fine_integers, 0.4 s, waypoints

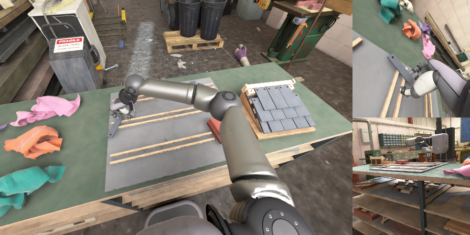R 526 120 888, -1 1 -100, 34 94 0, 24, tips 13 14 104, 13 64 105, 5 36 62, -8 34 55. Base. Head -14 53. Camera 124 -19 1357, 59 -15 -80, -25 -97 0
52625,12006,88793,-5346,-30889,-62,2387,1258,1384,10425,1263,6442,10492,548,3619,6190,-829,3390,5513,0,0,0,-2484,9192

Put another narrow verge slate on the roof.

53133,16435,87646,-765,-31429,-128,2454,1232,1344,10435,1265,6461,10494,548,3620,6201,-811,3390,5571,-1,-4,0,-2474,9192
